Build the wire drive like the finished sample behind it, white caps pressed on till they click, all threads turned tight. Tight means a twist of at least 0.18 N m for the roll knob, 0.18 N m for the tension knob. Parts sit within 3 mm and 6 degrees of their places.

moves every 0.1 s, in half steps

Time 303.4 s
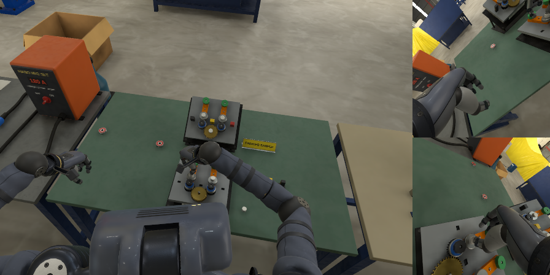C547 R491705397500600500441500581014t514526624i515567625m506543574r490540566l479539560e574678340 L402690376500600500470500404017t515475625i515431626m507457574r490460566l479461559e354645284

R502516500
R502516502t501500501
R502508502
R502496502
R508490493
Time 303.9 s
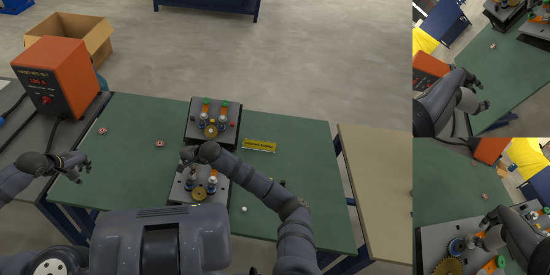C547 R491704397500600500441500581014t515526625i515567625m506543574r490540566l479539560e574677341 L401690376500600500470500404017t515475625i515431626m507457574r490460566l479461559e354645284

R516490477
R520496470
R511504483
R504514496
R498524502
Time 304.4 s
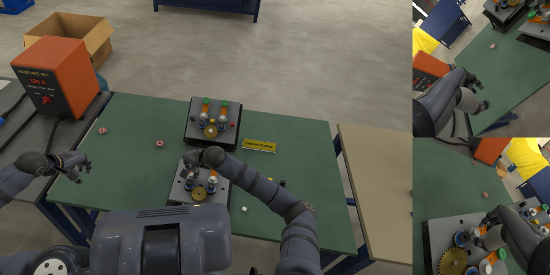C547 R494706393500600500441500581014t515526625i515567625m506543574r490540566l479539560e578679338 L401690376500600500470500404017t515475625i515431626m507457574r490460566l479461559e354645284

R498522502
R500510498
hold
hold
hold
Rt500506500i500495500
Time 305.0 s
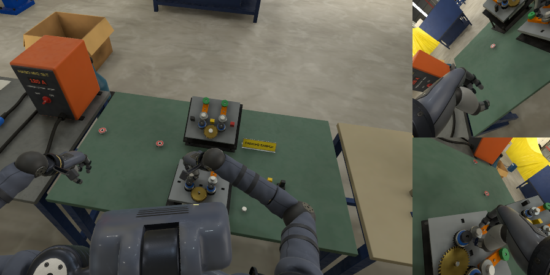C547 R494708393500600500441500581014t515526625i515567625m506543574r490540566l479539560e578680337 L401690376500600500470500404017t515475625i515431626m507457574r490460566l479461559e354645284

hold
Rt499506500i500495500
Rt500506500i501495500
Rt500501499i501494500
Rt500505498i500495498
Rt501513496i501489496m500500498r500501498l500501498
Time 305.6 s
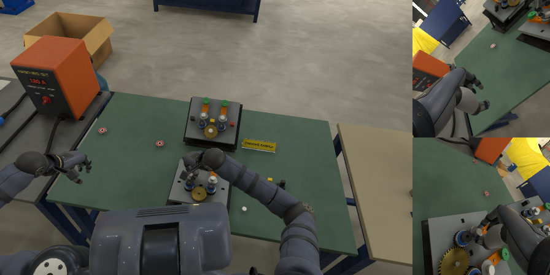C547 R494708393500600500441500581006t515532625i515561626m506544574r490540566l479539559e578680337 L401690376500600500470500404017t515475625i515431626m507457574r490460566l479461559e354645284

Rt502520493i503483493m500500497r500500497l501500497
R500496500t502521493m500500497r500500497l501501497
R500492500i503483493m500500497r500500497l501501497
R500490500i503482493m500500497r500500497
Rm500500497r500500497l500500498
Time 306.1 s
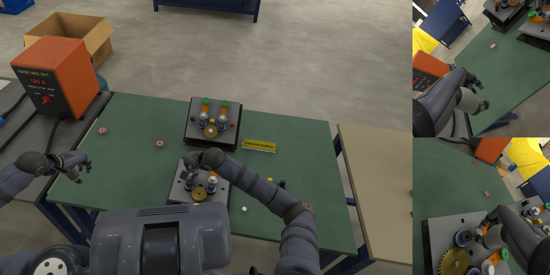C547 R494707393500600500441500581004t515533625i516560625m506544569r490540561l479540555e578680338 L401690377500600500470500404017t515475625i515431626m507457574r490460566l479461559e354645284

R500492500m500500497r500500497l500500498
hold
Rm500500497r500501497l500501498
Rt501510497i501491497m500500499r500500499l500500499
Rt499500500i500501500m500500501r500500501l500500501
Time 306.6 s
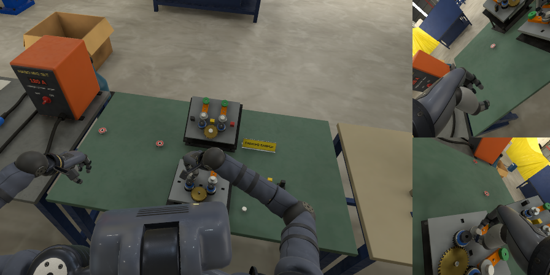C547 R494707393500600500441500581005t516533625i516561625m507544566r490541558l479541552e578680338 L401690377500600500470500404017t515475625i515431626m507457574r490460566l479461559e354645284

Rt500499500i500502500m500500502
Rt500498500i500503500
Rt500497500i500504500
Rt500492500i500507500m500500502r500500502l500500501
Ri499505500m500499503l500500502
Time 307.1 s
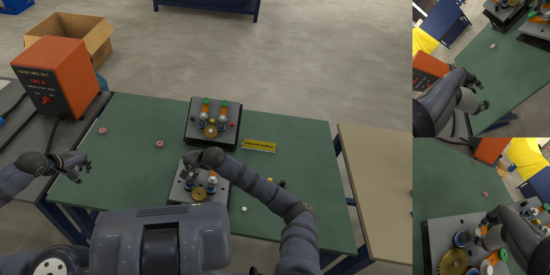C547 R494706393500600500441499581012t515528625i516566625m507544568r490540560l478541554e578679338 L401690376500600500470500404017t515475625i515431626m507457574r490460566l479461559e354645284

Rt500496499m500500505r500500502l500500503
Ri499501500m500499503r500500502l500500502
Rm500500502r500500502l500500502
R504490498m499500502r500500502
R512474495r500500502l500500501
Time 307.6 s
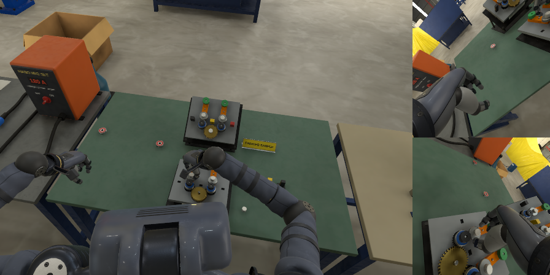C547 R495705393500600500441500581017t515524624i515569625m506543573r490540564l478541558e578679338 L401690376500600500470500404017t515475625i515431626m507457574r490460566l479461559e354645284

R531468486r500500502
R558476474r500500502l501499502
R581486462
R597490457l500499501
R601494455l500499500e590486437
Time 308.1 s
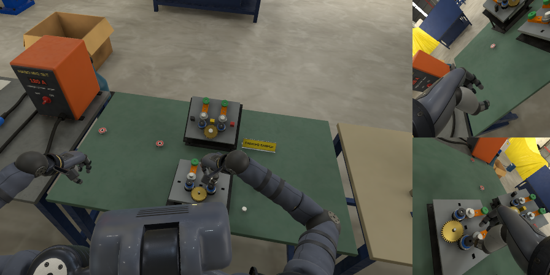C547 R511700385500600501441499581017t515524624i515569625m506543574r491540566l479539559e593677330 L401690376500600500470500404017t515475625i515431626m507457574r490460566l479461559e354645284

R601496453498502500500e589480429
R601496453
R601498453
R597514455
R589536458
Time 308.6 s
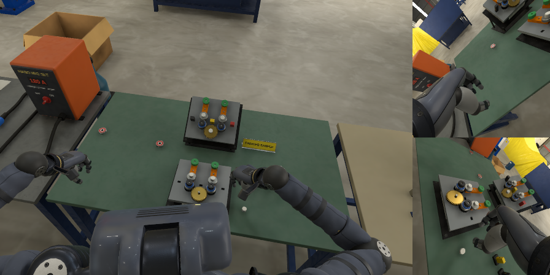C547 R538700373500600500442499581017t515524624i515569625m506543574r491540566l479539559e616672307 L401690376500600500470500404017t515475625i515431626m507457574r490460566l479461559e354645284

R566560469
R535576485
R512580495
R502568500
R498546500
